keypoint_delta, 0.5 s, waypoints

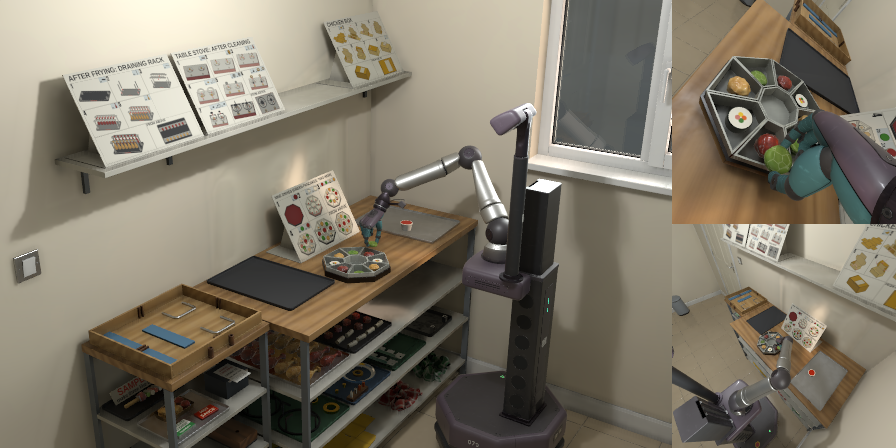R 146 1332 3109, 1 100 1, -75 1 -67, 21, tips 15 22 124, 15 72 125, 7 44 66, -10 42 59, -21 40 54. Base. Camera 1406, 0 37 93, 100 0 0

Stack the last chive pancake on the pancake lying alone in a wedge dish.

R455501350478500494519499500t500505499i501495500m500500501r500500500l500500500 B500500500
